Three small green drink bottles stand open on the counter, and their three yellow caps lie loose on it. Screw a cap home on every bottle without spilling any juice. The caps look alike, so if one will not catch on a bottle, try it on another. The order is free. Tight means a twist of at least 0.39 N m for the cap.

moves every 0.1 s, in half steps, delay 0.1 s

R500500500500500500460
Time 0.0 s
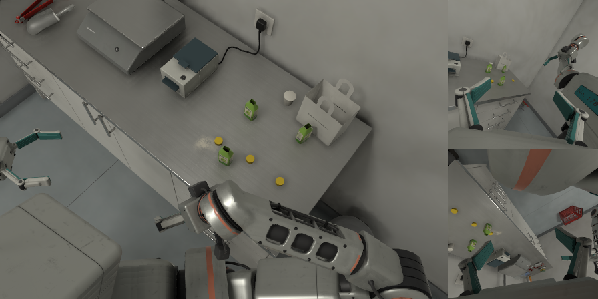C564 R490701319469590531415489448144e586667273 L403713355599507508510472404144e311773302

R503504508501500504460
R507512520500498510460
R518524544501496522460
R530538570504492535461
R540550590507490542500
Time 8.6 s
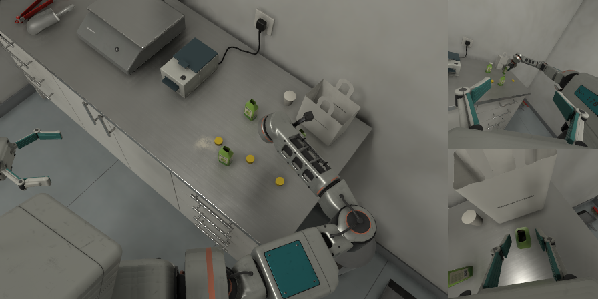C564 R578773403547582533558500419063e589715308 L403713355599507508510472404144e311773302

R468446477498500501491
R459454476496498505500
R446466475488496511500
R423478470478490521500
R400486467468486531500
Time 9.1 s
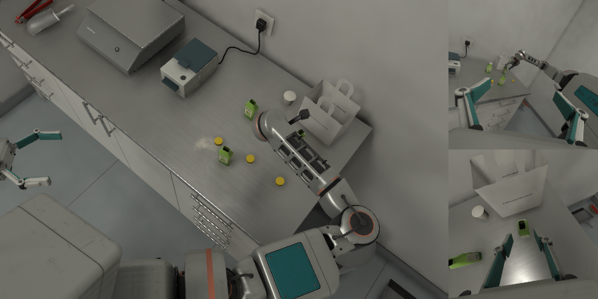C564 R569764398542586530560499420054e589712309 L403713355599507508510472404144e311773302

R384502462462482539500
R377518460460480543500
R380542460459480546500
R391556464462480546500
R413556470469484538500
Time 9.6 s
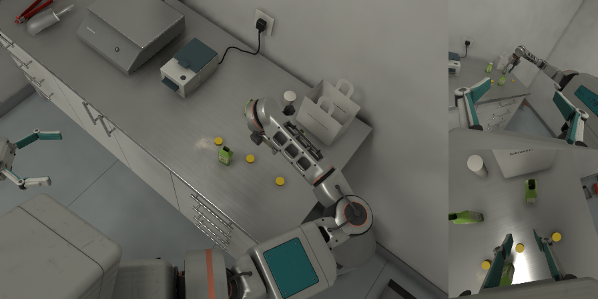C564 R544770390511599508571498430054e585713316 L402713355599507508510472404144e311773302

R436546478477486530500
R462528486486492518500
hold
R493506498
hold
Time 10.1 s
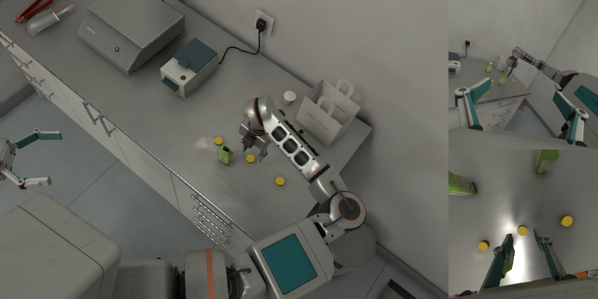C564 R538774388500600500574500433054e584715318 L402713355599507508510472404144e311773302

R500502500
hold
R500502500
R500506500
R498514501
R498526501501500502500
R497536502
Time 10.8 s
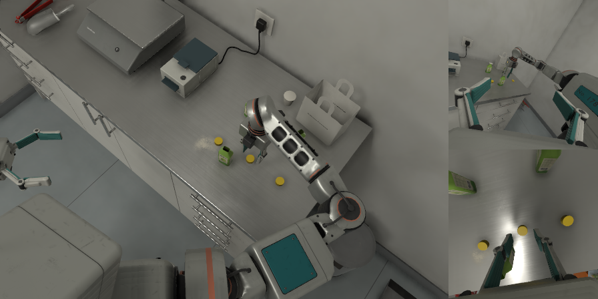C564 R538776388500600500574500433054e584716318 L402713355599507508510472404144e311773302

R500542503
R498542501
R498536501
R500526500
R500516500
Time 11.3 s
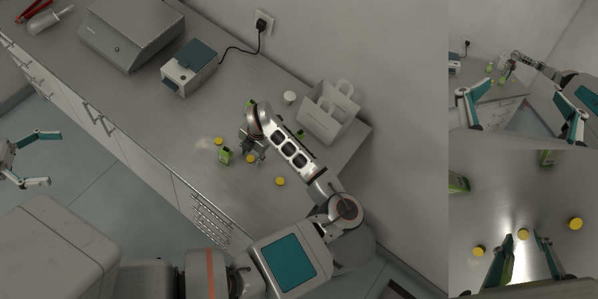C564 R537783388500600500574500433054e583719318 L402713355599507508510472404144e311773302

hold
hold
hold
R500500500500500500465
hold
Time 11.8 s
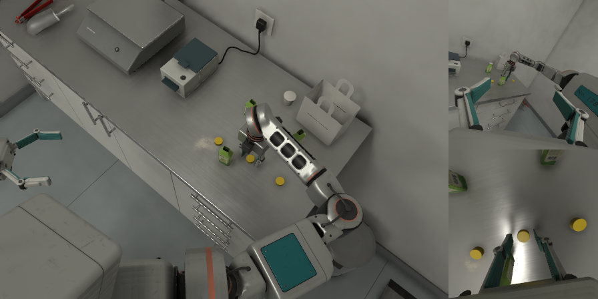C564 R537785389500600500574501433054e583719318 L402713355599507508510472404144e311773302

hold
hold
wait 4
R500498500
R500488500
R500474500
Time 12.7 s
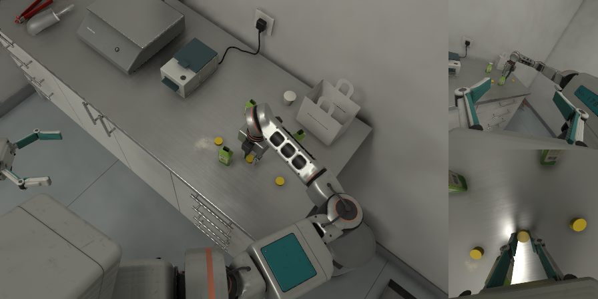C564 R537784389500600500574501433030e583719318 L403713355599507508510472404144e311773302

R500442500
R497412500
R496384501
R491372502
R475380504
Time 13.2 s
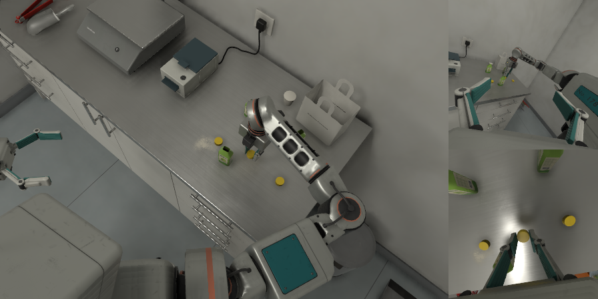C564 R537770389499600501574501433030e583713318 L403713355599507508510472404144e311773302

R454404505
R424446509
R407484512
R412510513
R433520510
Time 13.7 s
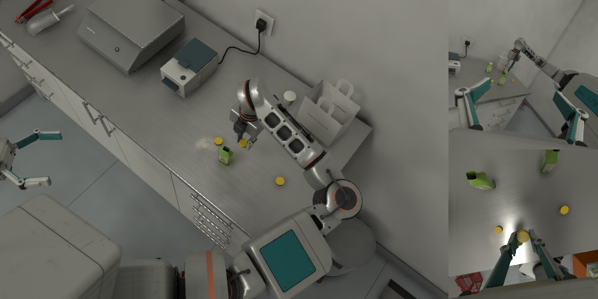C564 R525756390500600500574500433030e577709328 L403713355599507508510472404144e311773302

R459518506
hold
hold
hold
hold
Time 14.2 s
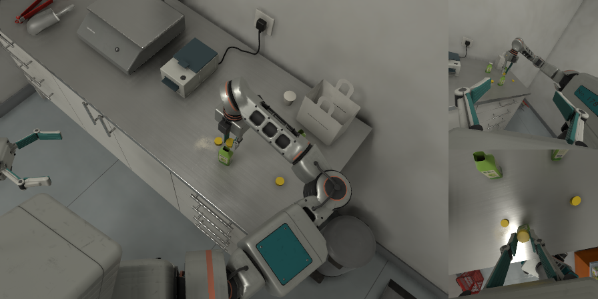C564 R518759391500600500574501433030e575710331 L402713355599507508510472404144e311773302

hold
R499500498
R496502495
R493502490
R490504490
R490504490
R490504490
